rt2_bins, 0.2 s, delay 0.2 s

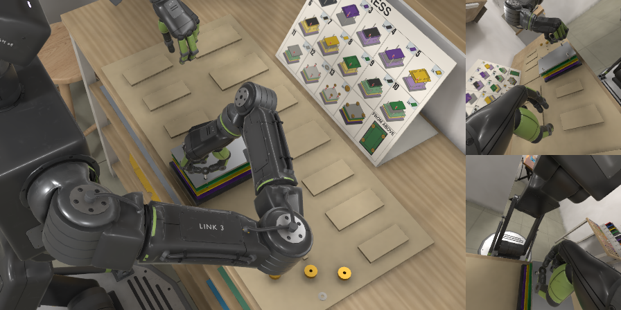R 331 -44 97, -1 0 -100, -91 42 1, 4, tips 18 32 106, 18 59 108, 7 44 71, -10 41 63, -21 40 57. L 437 268 129, 0 0 -100, -25 97 -1, 30, tips 15 -25 125, 24 -69 126, 6 -70 126, -10 -40 66, -21 -39 60. Base. Camera 3 -709 1191, 30 50 -81, 85 -52 0

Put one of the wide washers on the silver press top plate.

0 128 128 125 128 128 128 253 128 128 128 128 128 128 128 128 128 128 128 128 128 128 128 128 128 128 128 128 128 177 128 128 128 128 128 128 128 128 128 128 128 128 128 128 128 128 128 128
